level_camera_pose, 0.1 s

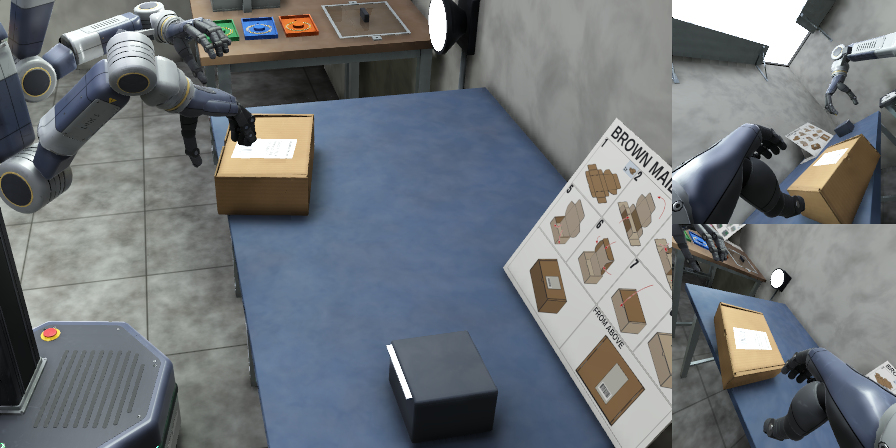R -192 637 1185, 10 99 10, 71 -14 69, 68, tips 15 5 125, 21 88 125, 4 89 126, -12 89 122, -27 89 109. L -259 656 1570, 55 58 -61, -39 82 43, 70, tips 15 -4 125, 21 -89 126, 4 -89 125, -12 -89 122, -27 -91 109. Base. Camera 1638, 0 55 83, 100 0 0
R452659546510599510571486569068t500500500i500500500m500500500r500500500l500500500 L435664643555558439461582543070t500500500i500500500m500500500r500500500l500500500 B500500500

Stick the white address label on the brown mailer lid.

done
